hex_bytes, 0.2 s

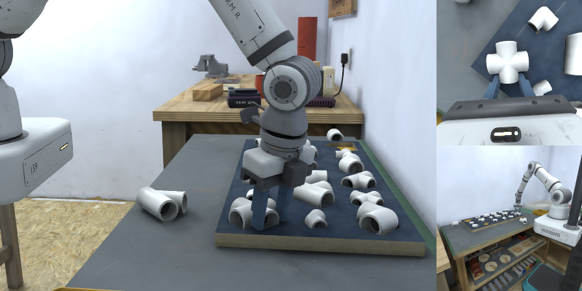R 80 294 710, -11 98 18, 79 -3 61, 41. Base. Camera 349, 0 24 97, 100 1 0

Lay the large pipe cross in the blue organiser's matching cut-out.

8008008008008008007E7800800800
